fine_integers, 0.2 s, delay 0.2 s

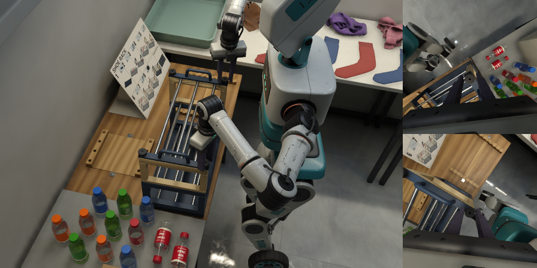R 284 -123 1064, 0 0 -100, -97 -25 0, 34. L 347 304 1064, 0 0 -100, 54 84 0, 39. Base. Camera 373 1164 2174, 0 -66 -75, -100 -4 4
28384,-12339,106361,24808,-19245,-3,3428,34736,30360,106382,8924,30118,-52,3903,0,0,0

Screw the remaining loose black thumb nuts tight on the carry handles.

28340,-12302,106268,27226,-15630,-9,4384,34810,30304,106342,4652,31078,-40,4384,-1,3,1
